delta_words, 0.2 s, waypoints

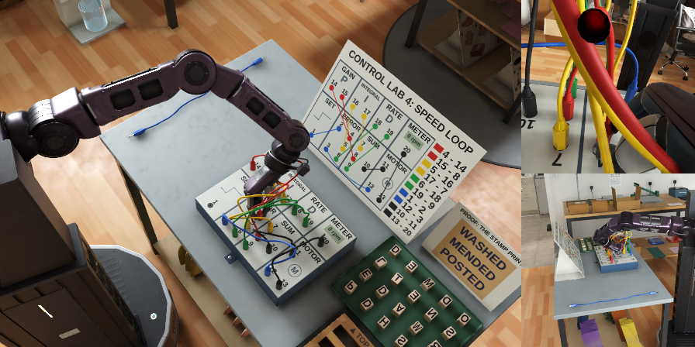R 11 1102 583, 11 87 -48, -96 -4 -28, 0, tips 15 36 102, 13 54 106, 6 37 53, -8 36 47, -19 36 43. Base. Camera 1170, 1 85 53, 100 -1 0

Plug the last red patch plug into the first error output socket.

R left 2 down 1 near 1 tipaway 0t499500500i500499500m500500500r500500500l500500500 B500500500
